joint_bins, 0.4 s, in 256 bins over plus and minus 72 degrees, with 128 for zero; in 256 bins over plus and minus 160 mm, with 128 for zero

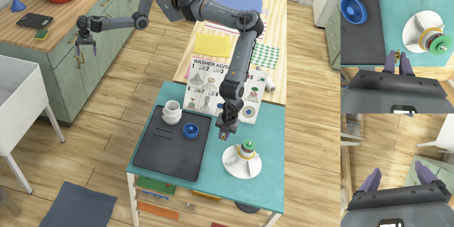R joints 15 -5 -1 87 18 -98 87, 529 -203 73, 8 13 -99, 97 -23 4, 94. L joints 59 118 -99 83 -55 18 101, 72 769 187, 0 0 -100, -67 74 0, 17. Torso joints 570. Base. Camera 638 1391 1238, -28 -60 -75, -93 37 4

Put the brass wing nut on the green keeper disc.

128 128 128 128 128 128 128 255 123 130 118 105 134 148 105 19 128 128 128 128
